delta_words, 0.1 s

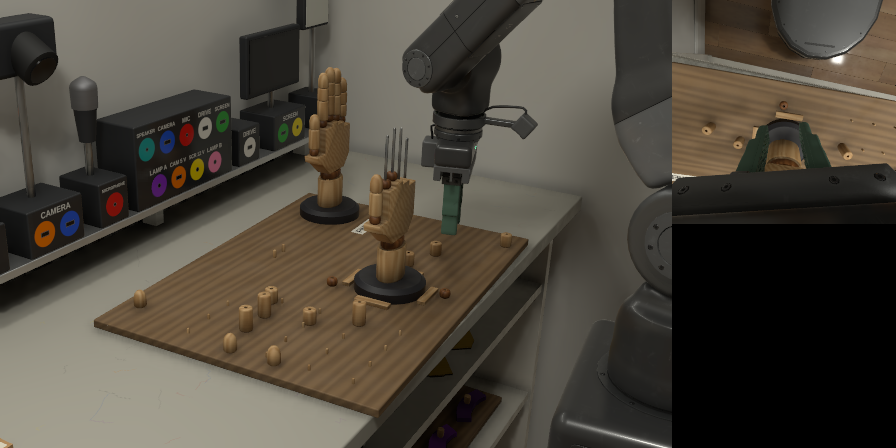R 171 454 1148, 0 100 0, -23 0 -97, 34. Base. Camera 585, 1 38 93, 100 -3 0

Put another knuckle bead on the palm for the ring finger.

R right 2 down 44 tipaway 0 B500500500
